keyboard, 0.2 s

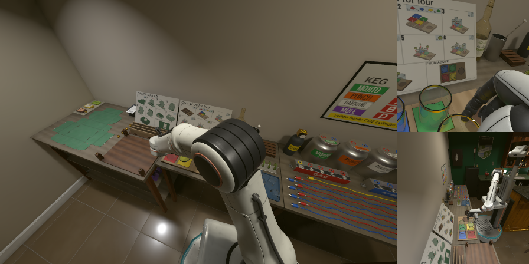R -92 679 534, -15 94 31, 91 0 42, 45, tips 21 21 177, 21 111 178, 9 64 89, -14 60 80, -31 59 72. Base. Camera 816, 0 69 72, 100 0 0

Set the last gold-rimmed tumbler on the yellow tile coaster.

> a1 f3 x15
